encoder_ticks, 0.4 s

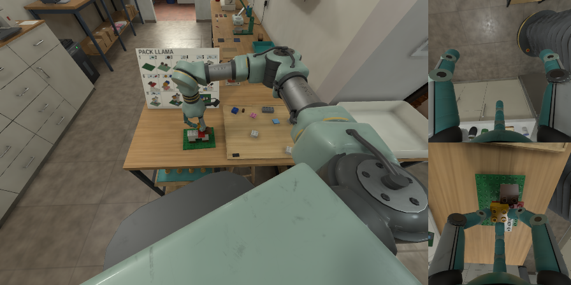R joints 86 32 -94 99 -129 106 83, 499 -159 943, -2 -6 -100, -64 76 -4, 23, tips 0 -25 146, 20 12 146, -10 6 142. L joints 17 110 1 121 -103 117 -100, 291 449 1166, 0 0 -100, 0 -100 0, 142, tips 0 82 147, 71 -41 147, -71 -41 147. Torso joints 413. Base. Head -27 56. Camera 88 -31 1436, 50 -25 -83, -45 -89 0
3024,2417,974,3173,583,3255,2995,23,0,-25,146,20,12,146,-10,6,142,2237,3298,2059,3425,874,3377,914,142,0,82,147,71,-41,147,-71,-41,147,413,0,0,2048,1743,2685

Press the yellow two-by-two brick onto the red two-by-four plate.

3020,2417,973,3173,580,3252,2997,8,1,-12,141,8,-4,138,-9,4,141,2237,3299,2060,3425,874,3377,914,142,0,82,147,71,-41,147,-71,-41,147,413,0,0,2048,1743,2685
